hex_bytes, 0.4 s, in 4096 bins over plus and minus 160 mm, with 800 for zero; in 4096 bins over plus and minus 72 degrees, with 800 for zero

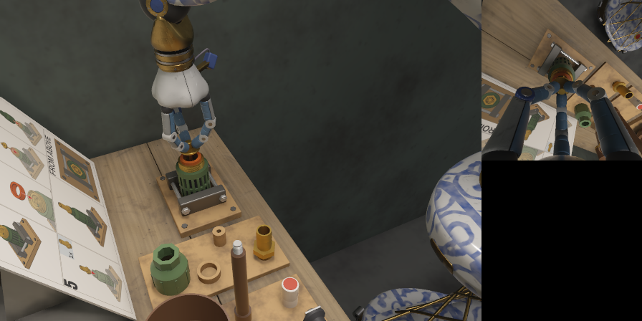R -114 435 598, 0 100 1, 49 1 -87, 8, tips 0 -12 147, 11 6 147, -11 6 146. Base. Camera 580, -3 63 78, 100 5 0

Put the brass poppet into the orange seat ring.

7FA8028CF800800800FFF800800800800800800800800800800800800
